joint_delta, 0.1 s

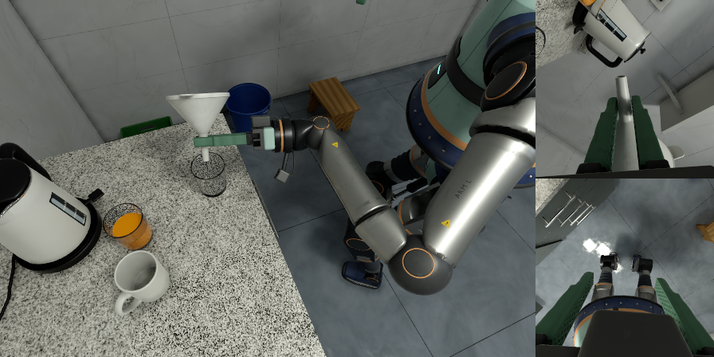R joints 132 5 -93 81 -49 97 -103, 346 31 380, 0 0 -100, 0 -100 0, 80. L joints 18 60 -35 120 -30 -72 45, 534 409 221, 87 49 -1, -36 65 67, 18. Torso joints 367. Camera 269 705 658, 22 -51 -83, -91 -40 1

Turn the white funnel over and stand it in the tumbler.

R501500501499501501500500 L482438535470476538649497
